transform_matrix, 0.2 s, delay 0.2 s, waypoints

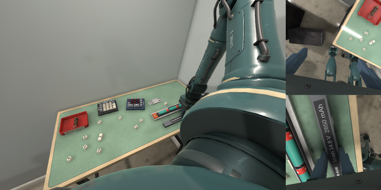R 235 -485 816, 0 -1 -100, -97 25 0, 25. L 419 198 1115, 0 0 -100, 0 -100 0, 110. Base. Head -39 41. Camera 94 -54 1307, 58 -48 -66, -64 -77 0
right matrix: -0.247 -0.969 0.000 0.235 -0.969 0.247 -0.009 -0.485 0.008 -0.002 -1.000 0.816; gripper: 0.025
left matrix: 1.000 0.001 0.000 0.419 0.001 -1.000 0.000 0.198 0.000 0.000 -1.000 1.115; gripper: 0.110
base: 0.000 0.000 0.000
head: -0.689 0.718

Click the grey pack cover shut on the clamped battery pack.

right matrix: -0.247 -0.969 0.012 0.235 -0.969 0.247 -0.010 -0.485 0.007 -0.014 -1.000 0.831; gripper: 0.000
left matrix: 1.000 0.001 0.000 0.420 0.001 -1.000 0.000 0.198 0.000 0.000 -1.000 1.115
